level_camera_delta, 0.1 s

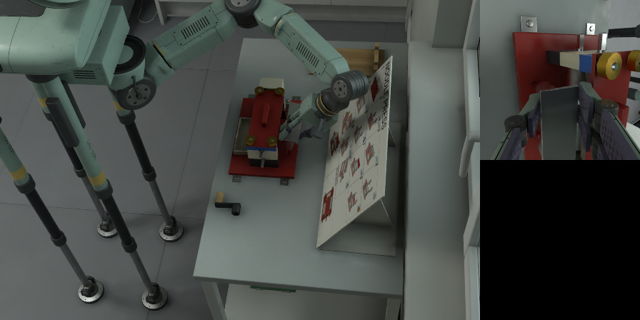R -18 1460 1158, -59 81 9, -80 -59 13, 37. Base. Camera 1560, -9 80 59, 99 11 0

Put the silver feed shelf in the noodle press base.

R500502500500500500490 B500500500
